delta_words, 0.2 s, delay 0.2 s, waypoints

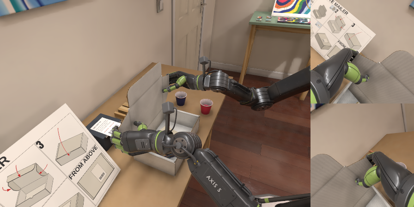R 13 441 717, -93 34 -15, -16 -1 99, 50, tips 15 15 124, 21 79 126, 4 79 125, -12 80 122, -28 82 109. L -114 439 472, -38 34 86, 91 -1 41, 50, tips 15 -15 124, 21 -79 125, 4 -80 126, -12 -80 122, -28 -83 109. Base. Camera 614, -3 60 80, 100 5 0

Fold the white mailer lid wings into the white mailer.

R left 1 up 1 near 10 cw 11 open 1t500499500i500500500m500500500r500501500l500501500 L right 8 away 8 ccw 12 close 1t500500500i500500500r500500500l501502500 B500500500
